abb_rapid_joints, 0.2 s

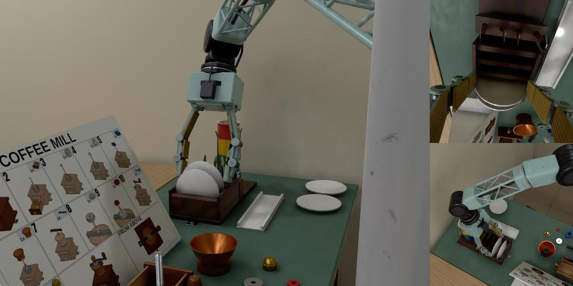R joints -21 65 49 14 86 33, 884 407 103, -40 11 -91, -27 -96 0, 106. Torso joints 162. Base. Camera -204 278 454, 96 9 -25, 9 -100 -1
MoveAbsJ [-20.5,65.0,49.3,13.9,85.9,32.7], vmax, fine, tool0;
g_MoveTo 106.2;
Set_torso [162.1];
Set_base [0.0,0.0,0.0];

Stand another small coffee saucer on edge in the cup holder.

MoveAbsJ [-22.4,58.8,61.8,9.1,70.5,34.2], vmax, fine, tool0;
g_MoveTo 98.7;
